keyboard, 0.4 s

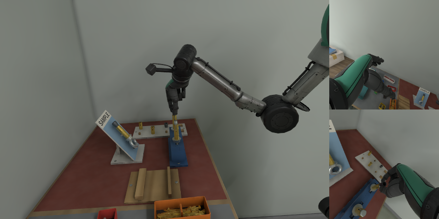R 16 246 701, 0 100 1, -25 -1 97, 4, tips 12 34 124, 18 61 125, 7 45 70, -10 41 62, -21 40 56. L 128 -171 146, -53 60 59, 78 8 62, 96, tips 15 12 123, 21 -106 124, 4 -106 125, -13 -107 122, -28 -104 102. Base. Camera 398, -2 33 94, 100 7 0

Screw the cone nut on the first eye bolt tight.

R> z5 thumb -1 -14 3 index -2 14 3
